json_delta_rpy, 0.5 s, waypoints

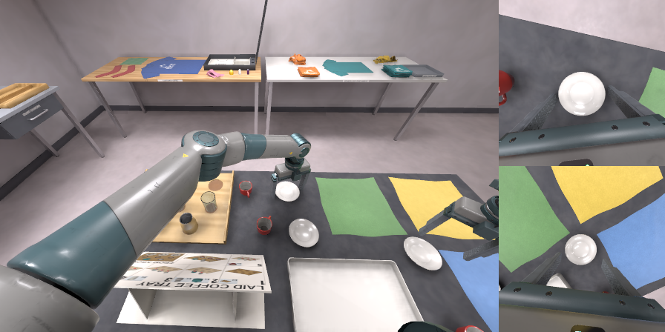R 335 -619 113, 0 0 -100, -70 -71 0, 100. L 623 -205 17, 0 0 -100, 26 -96 0, 128. Base. Camera 145 -18 682, 69 -3 -72, -5 -100 -1

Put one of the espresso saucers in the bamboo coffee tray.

{"right": {"position": {"x": 0.1, "y": 0.1, "z": 0.1}}, "left": {"position": {"x": 0.4, "y": 0.0, "z": -0.5}, "rotation": {"roll": 0.1, "pitch": -0.1, "yaw": 0.0}, "grip": 0.92}}
